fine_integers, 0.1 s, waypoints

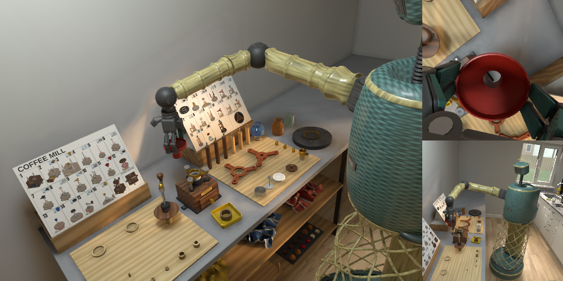R 824 -353 245, 1 -1 -100, -16 -99 1, 103. Base. Camera 585 813 968, 6 -85 -52, -99 0 -11
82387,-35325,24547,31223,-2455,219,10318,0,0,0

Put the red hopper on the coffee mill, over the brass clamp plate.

76858,-29306,24323,31354,1187,115,9839,6,0,-1
